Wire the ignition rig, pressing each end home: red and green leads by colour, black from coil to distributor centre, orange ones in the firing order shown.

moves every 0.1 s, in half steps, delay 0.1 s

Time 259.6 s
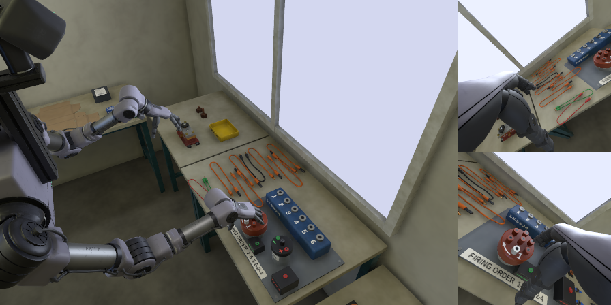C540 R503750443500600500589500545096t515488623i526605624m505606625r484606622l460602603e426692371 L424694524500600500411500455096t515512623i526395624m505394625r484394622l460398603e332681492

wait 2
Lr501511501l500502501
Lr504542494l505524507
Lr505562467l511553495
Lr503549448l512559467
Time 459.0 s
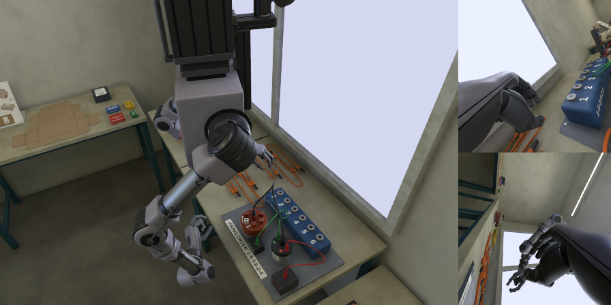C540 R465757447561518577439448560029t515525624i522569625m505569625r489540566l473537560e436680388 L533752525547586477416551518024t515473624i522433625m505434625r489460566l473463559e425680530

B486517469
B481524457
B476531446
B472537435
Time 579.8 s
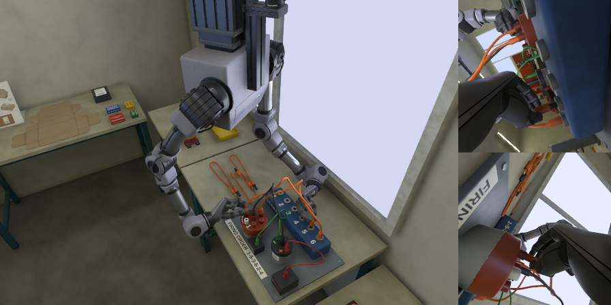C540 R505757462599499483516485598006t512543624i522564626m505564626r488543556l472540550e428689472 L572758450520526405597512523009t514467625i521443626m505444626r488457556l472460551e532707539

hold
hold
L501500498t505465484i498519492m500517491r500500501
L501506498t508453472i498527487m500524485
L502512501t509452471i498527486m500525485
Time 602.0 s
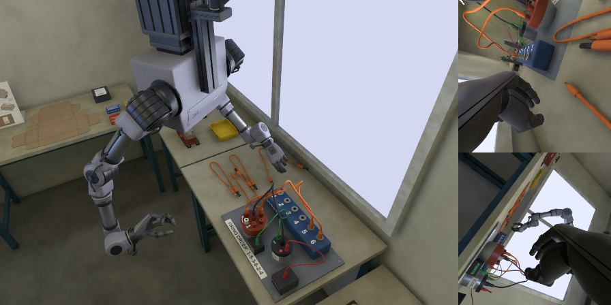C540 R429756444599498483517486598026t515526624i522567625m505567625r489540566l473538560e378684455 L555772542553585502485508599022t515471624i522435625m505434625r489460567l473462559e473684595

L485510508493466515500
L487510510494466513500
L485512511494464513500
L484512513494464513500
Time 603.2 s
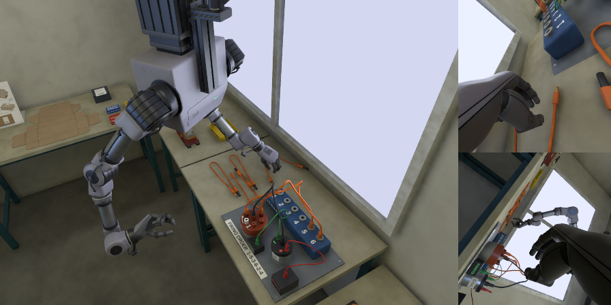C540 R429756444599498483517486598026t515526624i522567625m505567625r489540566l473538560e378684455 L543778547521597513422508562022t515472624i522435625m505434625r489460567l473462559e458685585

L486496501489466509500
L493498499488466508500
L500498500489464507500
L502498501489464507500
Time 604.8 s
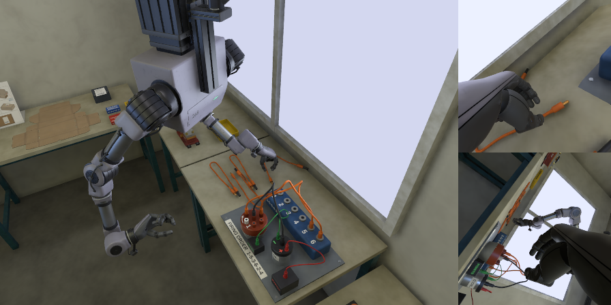C540 R429756444599498483517486598026t515526624i522567625m505567625r489540566l473538560e378684455 L539777547501600491402499481022t515472624i522435625m505434625r489460567l473462559e452686576

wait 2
L502506486
L505514470
L507526461
L505534467
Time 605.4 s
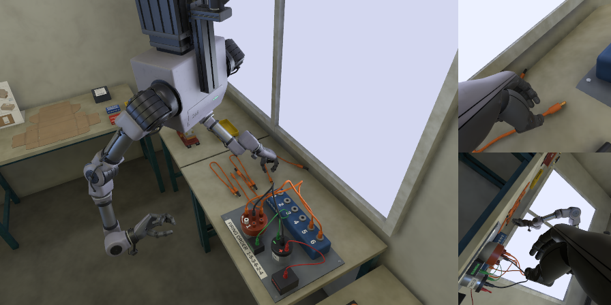C540 R429756444599498483517486598026t515526624i522567625m505567625r489540566l473538560e378684455 L539778546501600491402499481022t515472624i522435625m505434625r489460567l473462559e452688573

L501536480
L501534493
L500528500
L502522501
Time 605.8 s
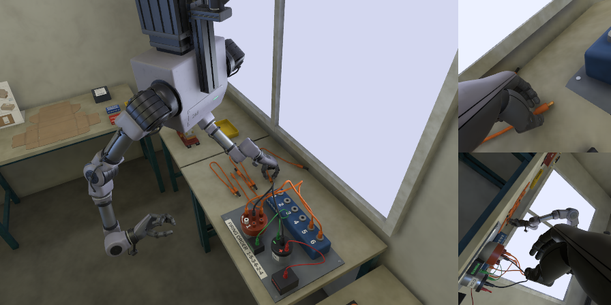C540 R429756444599498483517486598026t515526624i522567625m505567625r489540566l473538560e378684455 L540785540501600491402499481022t515472624i522435625m505434625r489460567l473462559e455692568

L500512500
hold
Lt500497500i500503500m500501501
Lt500496500i500504500m500502501
Lt500495500i500505500m500503501
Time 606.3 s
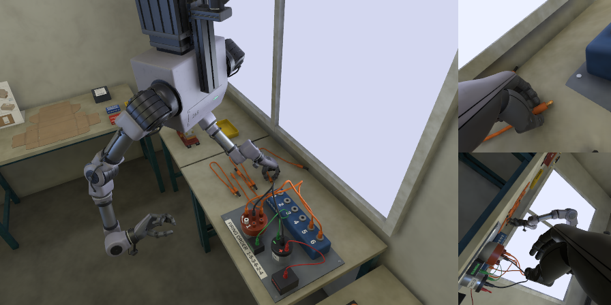C540 R430756444599498483517486598026t515526624i522567625m505567625r489540566l473538560e378684455 L541787540501600491402499481021t515472624i522435625m505436624r489460567l473462559e456692568

Li500505500
Lt500494500i500505500m500503501
Lt501493500i500505500m500503501
L494510500t501492500i499505500m500504501
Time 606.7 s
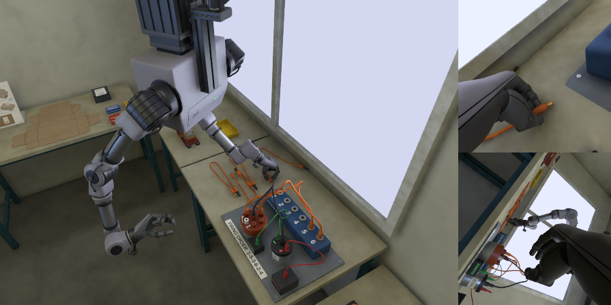C540 R430756444599498483517486598026t515526624i522567625m505567625r489540566l473538560e378684455 L541787540501600491402499481016t514471625i521442625m505439625r489460567l473462559e456692568

Lt501490499i500501500m500504501
Lt501495498m500505500
Lt501496498m500505500
Lm500505500
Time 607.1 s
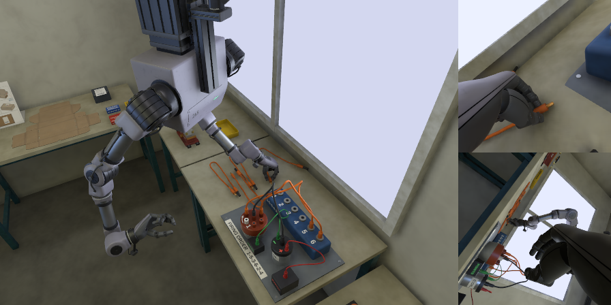C540 R430756444599498483517486598026t515526624i522567625m505567625r489540566l473538560e378684455 L541787540501600491402499481012t514470626i521443626m505443625r489460567l473462559e456692568

Lt502483496i499507498m500503499r500500498l500500499
Lt503471490i499513495m500507496r500500497l500500497
Lt504463485i499517493m500512494r500500497
Lm500513494r500500497l500500498
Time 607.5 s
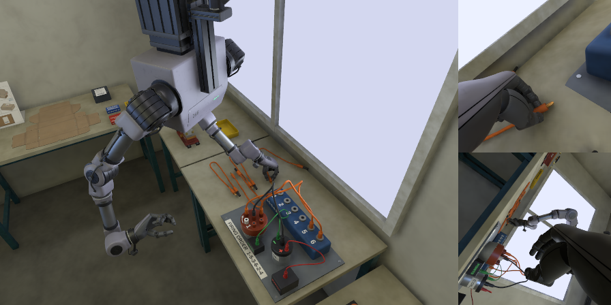C540 R430756444599498483517486598026t515526624i522567625m505567625r489540566l473538560e378684455 L541787540501600491402499481009t515468625i521443626m505445625r489460565l473462558e456692568

Lr500500497l500500498
Lm500513493r500500497l500500498
hold
Li499518492r500499497l500499498
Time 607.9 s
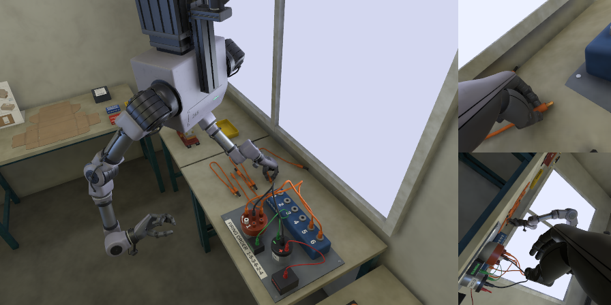C540 R430756444599498483517486598026t515526624i522567625m505567625r489540566l473538560e378684455 L541787540501600491402499481008t514466625i521443626m505445625r489460561l473462555e456692568

hold
hold
Rt500498500i500503500m500503500 L500498500r500499498l500499498
L501484498
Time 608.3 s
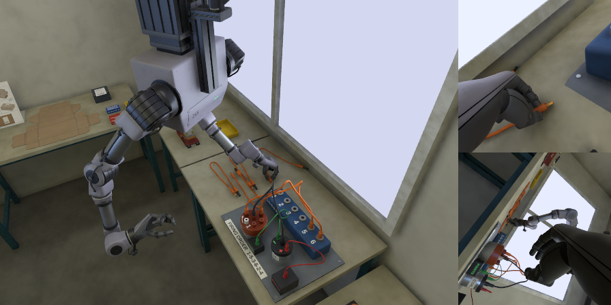C540 R430756444599498483517486598026t515526624i522567625m505567625r489540566l473538560e378684455 L541787540501600491402499481008t514466625i521443626m505445624r488459558l473461553e456692568

L501468498
R500500500502502501500 L500460500r500499499l500499499
R504502498509506505500 L500462503501498498500
R508502499516512509500 L503466503501498496500
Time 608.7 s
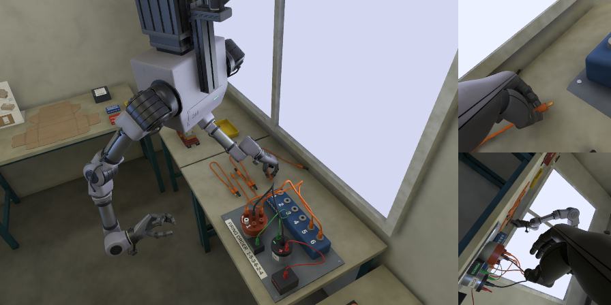C540 R429756444598499482518485597030t515524624i523570625m505570625r489540566l473538560e378684455 L541781540501600491402499481007t514466625i521443626m505445625r488458556l472460551e454691568

R511502499522518511500 L503468503501496493500
R511504499528520513500 L503464503501494493500
R513504498531522513500 L502462504500494494500
R514504496529522512500 L503460503498496493500
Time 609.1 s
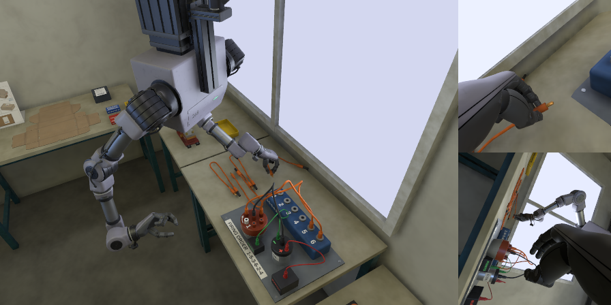C540 R432757443595511471531471591030t515524624i523570625m505570625r489540566l473538560e377682459 L542774540505600492403503478007t514466625i521443626m505445625r488457556l472460551e451689569

R514504496531524510500 L503460503498496493500
R512504495532522512500 L502460501497496492500
R511504493532522512500 L502460501497496492500
R510504495532522509500 L503462503499498492500
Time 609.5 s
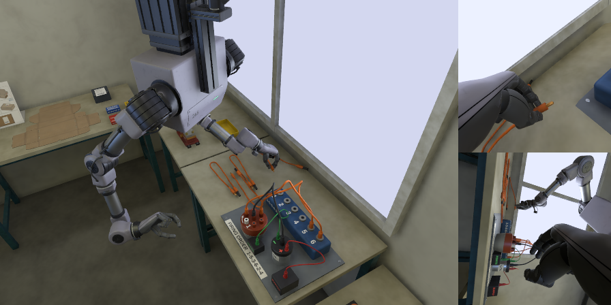C540 R434758442588527461547456576030t515524624i523570625m505570625r489540566l473538560e376680465 L542765541511599490404508475007t514466625i521443626m505445625r488457556l472460551e447686570

R510506495530522508500 L503462503499498492500
R512506495530522508500 L504460501497500492500
R511506493530522508500 L503460500497500492500
R510506495533522507500 L504462498497502492500
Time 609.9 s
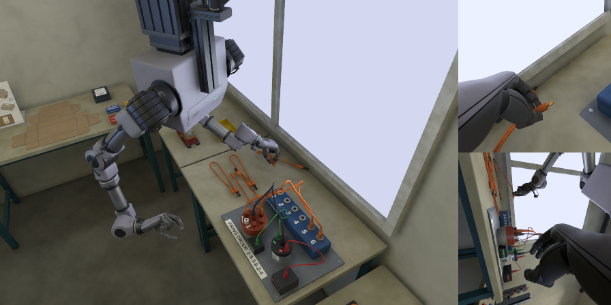C540 R436760440580541456560444557030t515524624i523570625m505570625r489540566l473538560e376678470 L543757541516598488404513474007t514466625i521443626m505445625r488457556l472460551e444682572

R511506493532522506500 L504462498498502493500
R508506494532522506500 L504462498498504493500
R508506494533524505500 L505464497497504492500
R508506494533524505500 L504466495497504492500
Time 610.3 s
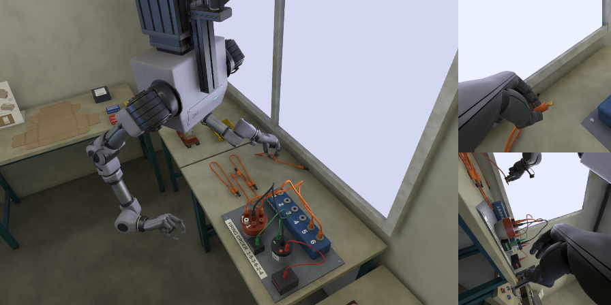C540 R438762439570555455570437533030t515524624i523570625m505570625r489540566l473538560e376676475 L544749541521597487405517475007t514466625i521443626m505445625r488457556l472460551e442680574

R510508495531522503500 L504466495497504492500
R508508494533522505500 L505466494498506493500
R507510492533522505500 L505466494498508493500
R507508492531522503500 L504468493498508493500
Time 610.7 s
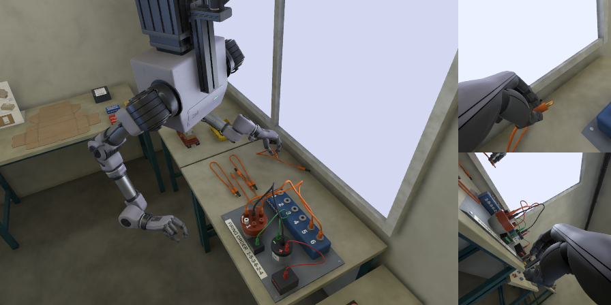C540 R439764438562567459575435506030t515524624i523570625m505570625r489540566l473538560e376674480 L545742540526595484405522478007t514466625i521443626m505445625r488457556l472460551e441677576

R508510494531522503500 L502470491497510492500
R505510494531522503500 L502472489498512493500
R504510495531522503500 L500474487498512493500
R505510494533524502500 L499476486501514493500
